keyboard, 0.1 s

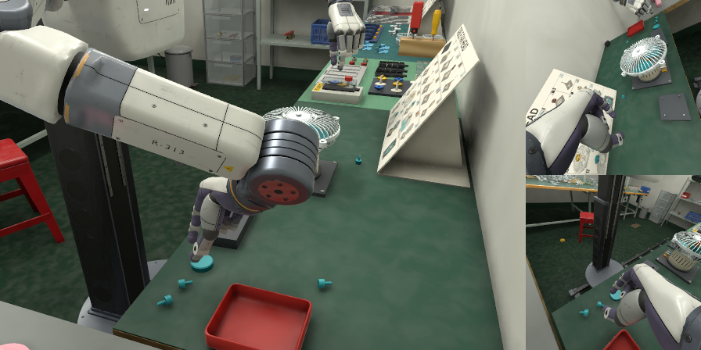R -94 376 487, -41 91 -9, -22 0 97, 14, tips 15 26 124, 16 67 125, 6 43 74, -10 40 66, -22 39 60. L 185 268 1076, -1 100 0, -19 0 98, 18, tips 15 -24 124, 15 -70 125, 6 -44 74, -10 -40 66, -21 -39 60. Base. Camera 459, 0 48 88, 100 0 0

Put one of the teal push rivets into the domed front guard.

R> a6 f6 s6 q4 j2
